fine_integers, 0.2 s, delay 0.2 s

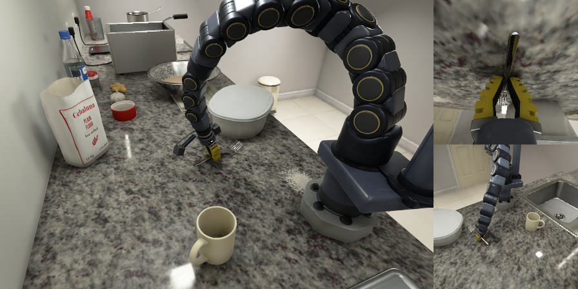R 278 -244 18, -29 -15 -95, 46 -89 0, 3. Camera 343 365 484, -10 -81 -58, -99 11 2
27820,-24380,1760,29354,7125,-4870,332

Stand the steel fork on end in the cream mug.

27731,-24315,2103,29373,7146,-4871,0
